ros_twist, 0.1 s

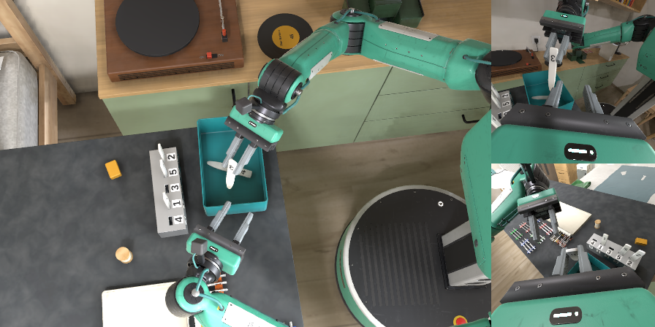R 659 -107 268, 50 67 -55, 79 -61 -3, 19. L 653 -5 251, -48 -84 -26, -87 50 0, 42. Camera 644 269 1338, -1 -33 -94, -100 4 0

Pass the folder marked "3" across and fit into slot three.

right_twist: {linear: {x: 0.171, y: -0.012, z: -0.032}, angular: {x: -0.12, y: 0.17, z: -0.71}}
right_gripper: {position: 0.009}
left_twist: {linear: {x: -0.013, y: 0.220, z: 0.012}, angular: {x: 0.00, y: 0.00, z: 0.00}}
left_gripper: {position: 0.042}
